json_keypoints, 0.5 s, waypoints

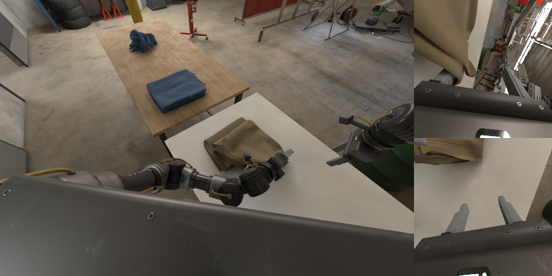R 391 -420 200, 7 4 -100, 85 -53 4, 61. L 386 -263 135, 63 -68 -37, 25 -28 93, 83. Base. Head 8 58. Camera 118 9 658, 53 7 -85, 14 -99 0
{"right": {"points": [382.3, -424.2, 319.2, 356.7, -398.4, 197.9, 425.2, -441.0, 201.2]}, "left": {"points": [310.0, -181.4, 179.8, 399.1, -276.9, 182.9, 373.0, -248.4, 87.0]}, "base": [0.0, 0.0, 0.000], "head": [0.138, 1.011]}

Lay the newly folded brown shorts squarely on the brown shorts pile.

{"right": {"points": [404.4, -422.8, 315.4, 384.8, -389.1, 195.0, 433.8, -453.3, 196.1]}, "left": {"points": [309.2, -177.7, 171.8, 396.8, -271.6, 169.3, 374.3, -245.8, 84.6]}, "base": [0.2, 0.0, 0.001]}
